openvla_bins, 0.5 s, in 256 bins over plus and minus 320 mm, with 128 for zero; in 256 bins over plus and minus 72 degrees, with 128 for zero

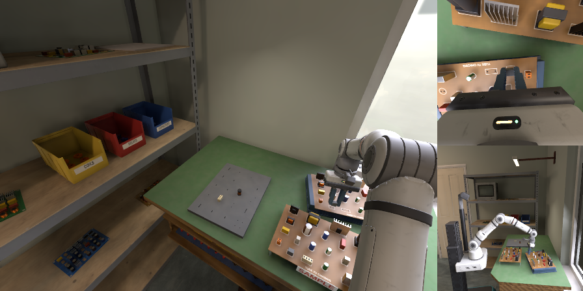R 459 224 748, -6 93 36, -95 -17 27, 17. Base. Camera 659, 0 -84 -54

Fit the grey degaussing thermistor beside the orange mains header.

128 131 130 129 127 129 0 128 128 128
